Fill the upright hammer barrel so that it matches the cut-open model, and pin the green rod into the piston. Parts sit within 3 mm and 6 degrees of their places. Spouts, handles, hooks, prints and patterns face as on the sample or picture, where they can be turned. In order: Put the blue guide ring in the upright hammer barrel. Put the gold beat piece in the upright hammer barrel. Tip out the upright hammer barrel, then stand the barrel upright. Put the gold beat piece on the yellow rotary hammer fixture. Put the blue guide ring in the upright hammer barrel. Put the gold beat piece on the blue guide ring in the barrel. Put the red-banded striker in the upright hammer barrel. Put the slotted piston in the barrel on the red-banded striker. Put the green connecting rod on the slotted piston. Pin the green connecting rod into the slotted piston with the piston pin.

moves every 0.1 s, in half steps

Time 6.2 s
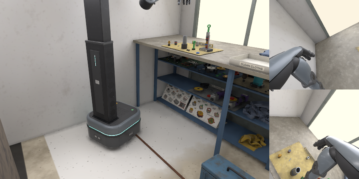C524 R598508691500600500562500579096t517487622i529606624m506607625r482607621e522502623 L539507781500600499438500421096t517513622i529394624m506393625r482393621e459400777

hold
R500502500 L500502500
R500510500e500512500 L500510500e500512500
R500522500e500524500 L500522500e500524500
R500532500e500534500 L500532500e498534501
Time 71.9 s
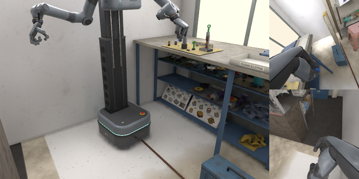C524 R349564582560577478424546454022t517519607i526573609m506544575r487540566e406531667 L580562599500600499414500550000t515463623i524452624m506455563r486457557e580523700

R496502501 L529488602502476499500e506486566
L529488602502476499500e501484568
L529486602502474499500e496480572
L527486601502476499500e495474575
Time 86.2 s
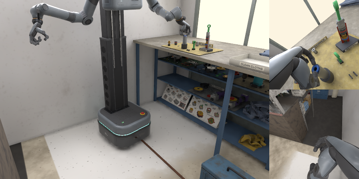C524 R349564582560577478424546454022t517519607i526573609m506544575r487540566e404531666 L608573691500600499417499444010t517473609i525438610m506455564r486457557e546513760

hold
hold
Lt501494498i499507497
Lt500500501i500501500
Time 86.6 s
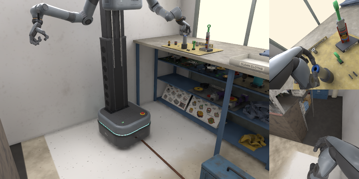C524 R349564582560577478424546454022t517519607i526573609m506544575r487540566e404531666 L608573691500600499417499444010t517473609i525438610m506455564r486457557e546513760

Lt500501500i500499500
Lt500502500i500498500
Lt500503500i500497500
L497500503500498500500t500504501i500496500
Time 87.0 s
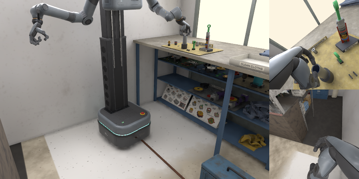C524 R349564582560577478424546454022t517519607i526573609m506544575r487540566e404531666 L608573691500600499417499444011t517474608i525437610m506455564r486457557e546513760

L488486513500494500500t500509501i501490500m500501504r500502503
L478474526500488500500t500507500m500500506r500501505
L461484548502478499500t500502499i500495500m500500506r500501505e473496513
R497502503 L444502567502468499500t500498499i500500499m500500506r500501505e455496517
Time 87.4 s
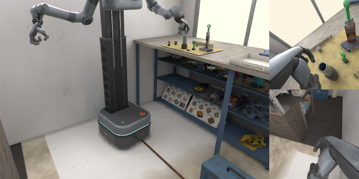C524 R349564582560577478424546454022t517519607i526573609m506544575r487540566e404531666 L603569697500600499423500436023t517481609i526428610m506456569r487458561e540512763

L438514571500466500500t500497499m500500505r500501504e442498516
L438522571500466500500r500501504e439496513
L440530571502464499500m500500502e441498508
L441536570502464499500e444498505
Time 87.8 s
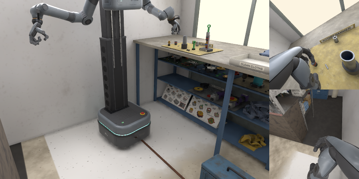C524 R348564582560577478424546454022t517519607i526573609m506544575r487540566e404531666 L591572710501600499440500420020t517479608i526429609m506456574r487459566e525509767

L447544563501466502500e451502500
L458550553501470502500
L475552535501478502500
L492548518501484502500
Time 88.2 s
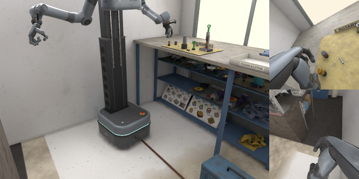C524 R347565582560577478424547454022t517519607i526573609m506544575r487540566e405531666 L579582723501600500463500407019t517478608i526429609m506456575r487460566e515510767

L505532509
L510516505
hold
L503504503
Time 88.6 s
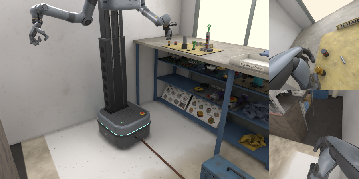C524 R349564581560577478424546454022t517519607i526573609m506544575r487540566e406531667 L579586724500600500466500406019t517478608i526429609m506456575r487460566e515512765

R497502503 L498504501t500498500i500502500
L498514501t500496500i499505500
L498524501t500496500
L499524503t500497500i499505500
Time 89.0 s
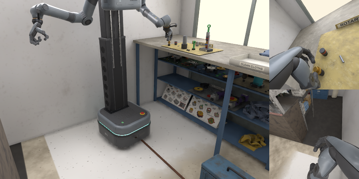C524 R348564582560577478424546454022t517519607i526573609m506544575r487540566e405531666 L580589723500600501466500406014t517475608i526433609m506456575r487460566e515513765

L499518503t500498500i499505500e506504498
R503500503 Lt500498500i500505500
L503506503500500500500t500498500i500505500
Lt500497500i500505500
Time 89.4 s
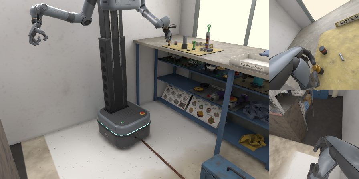C524 R348565581560577478424547454022t517519607i526573609m506544575r487540566e406531667 L579591724500600501466501406009t517473608i525439609m506456575r487460566e516514765

Lt500497500i500505500
R501500504 Lt500496500i500505500
Lt500499499i500501499
Lt501496498i500504497m500500498r500500498
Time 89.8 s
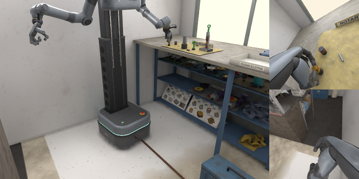C524 R348564582560577478424546454022t517519607i526573609m506544575r487540566e406531667 L580591724500600501466501406005t517471608i525442609m506456575r487460566e516514765

Lt501492496i499507495m500500497r500500497
hold
Lt501491497i499509496m500500497r500500497
Lm500500497r500500497
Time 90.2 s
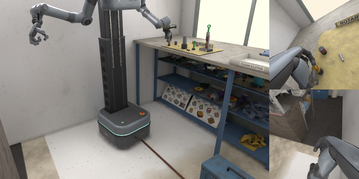C524 R348564582560577478424546454022t517519607i526573609m506544575r487540566e406531667 L580591724500600501466501406004t516469607i525442608m506456572r487460563e516514765

Lm500500497
Lm500500497r500500497
L502504499
Lm500500497r500499497
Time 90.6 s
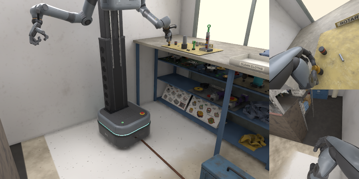C524 R348564582560577478424546454022t517519607i526573609m506544575r487540566e406531667 L580591724500600501466501406004t516469607i525442609m506456568r487459560e517514764

hold
Lt503492497m500500497r500499498
hold
L502492499500500500500
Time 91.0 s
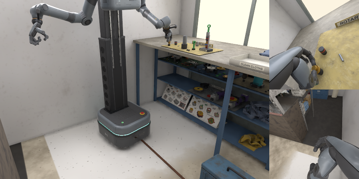C524 R348564582560577478424546454022t517519607i526573609m506544575r487540566e406531667 L580591724500600501466501406004t517469607i525442609m506456565r487458557e517514764

L502472499m500499499r500499499
L507450495500508500500
L516432485500520500500e509470518
L528426472500528500500e528472517
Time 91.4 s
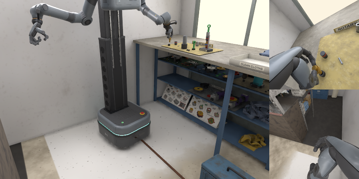C524 R348564582560577478424546454022t517519607i526573609m506544575r487540566e406531667 L581580722500600501459501409004t517469607i525442609m506455564r486457556e517510767

L542432458500530500500e543488507
L552442445500532500500e557504497
L558450439500532500500e568510488
L561458436500532500500e574514482
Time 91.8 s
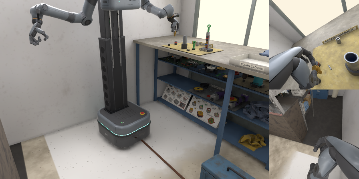C524 R348564582560577478424546454022t517519607i526573609m506544575r487540566e406531667 L591566710501600501439501421004t517469607i525442609m506455564r486457556e529509767

L562464433500534500500e577514477
L561474436500532500500e575512473
L557484441500528500500e568510471
L543498455500522500500e551506476
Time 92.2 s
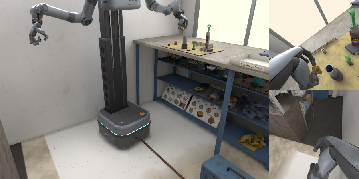C524 R348564582560577478424546454022t517519607i526573609m506544575r487540566e406531667 L605560695500600501421501438004t517469607i525442609m506455564r486457556e545511762

L526516473497514499500e530504484
L510520487497508499500
L502510499
hold
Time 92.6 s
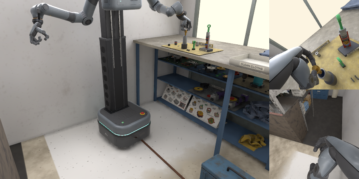C524 R349564582560577478424546454022t517519607i526573609m506544575r487540566e405531666 L609563691501600501417501444004t517469607i525442609m506455564r486457556e548512760

R494504502
hold
hold
hold
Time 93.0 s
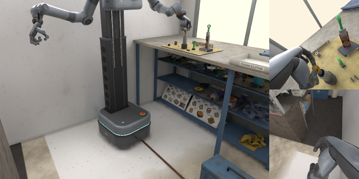C524 R349564582560577478424546454022t517519607i526573609m506544575r487540566e404531665 L609562691501600501417501444004t517469607i525442609m506455564r486457556e548511761

L496500506
L496502506
L500502504
hold
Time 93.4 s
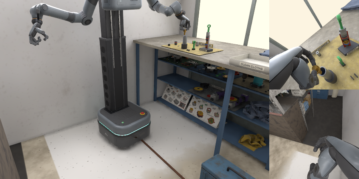C524 R348564582560577478424546454022t517519607i526573609m506544575r487540566e405531666 L607562691501600501417501444004t517469607i525442609m506455564r486457556e547511761

Li499510494
hold
hold
L500504506499500498500
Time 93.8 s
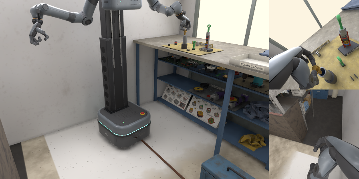C524 R349564582560577478424546454022t517519607i526573609m506544575r487540566e405531666 L608562691501600501417501444004t517469607i525443609m506455564r486457556e547511761

L501508508496500495500
L498506507
hold
L497500503499500498500
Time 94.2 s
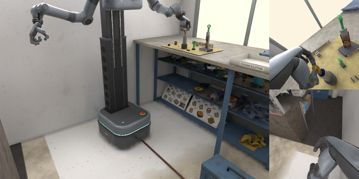C524 R349564582560577478424546454022t517519607i526573609m506544575r487540566e404531666 L608563692503600499417502444004t517469607i525443609m506455564r486457556e546511762

hold
hold
R501500504 L503512503
L503524503497500499500
